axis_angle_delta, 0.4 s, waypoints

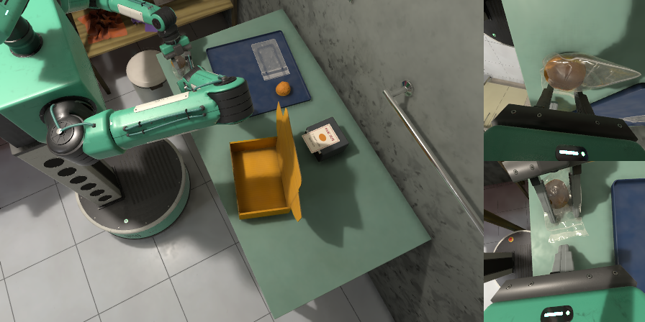R 437 40 25, -2 53 -85, 100 5 1, 0. L 444 122 16, 6 -52 -85, 99 11 0, 42. Base. Camera 305 -747 1187, 15 33 -93, 91 -41 0

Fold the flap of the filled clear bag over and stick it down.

right position: 0.3 0.2 -0.1; rotation: -0.99 0.16 0.00 1.6
left position: 0.0 0.0 -0.1; rotation: 0.91 0.36 0.23 0.4; gripper: 3.2
base: 0.0 0.0 0.0
